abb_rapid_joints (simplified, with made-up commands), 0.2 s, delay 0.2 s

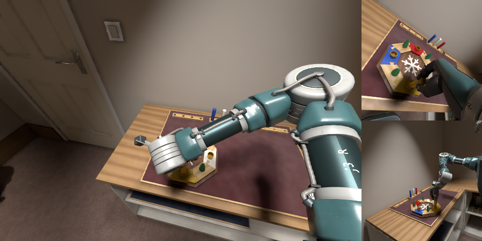R joints 102 17 -111 128 64 -96 137, 403 10 133, -3 -2 -100, 91 -42 -2, 11, tips 14 33 124, 23 56 125, 6 61 125, -10 43 56, -22 42 51. Torso joints 642. Base. Camera 135 2 607, 72 4 -70, 5 -100 0
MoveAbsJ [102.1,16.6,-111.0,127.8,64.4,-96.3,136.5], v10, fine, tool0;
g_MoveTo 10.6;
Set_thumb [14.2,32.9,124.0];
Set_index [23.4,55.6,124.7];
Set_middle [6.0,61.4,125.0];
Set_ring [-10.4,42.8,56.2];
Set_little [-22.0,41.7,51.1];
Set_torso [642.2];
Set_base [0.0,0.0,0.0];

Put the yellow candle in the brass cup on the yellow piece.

g_MoveTo 16.7;
Set_thumb [14.5,30.3,124.1];
Set_index [23.7,59.8,125.0];
Set_middle [5.8,64.0,124.9];
Set_ring [-10.6,43.1,56.1];
Set_little [-21.6,41.7,51.1];
Set_base [0.0,0.1,0.0];
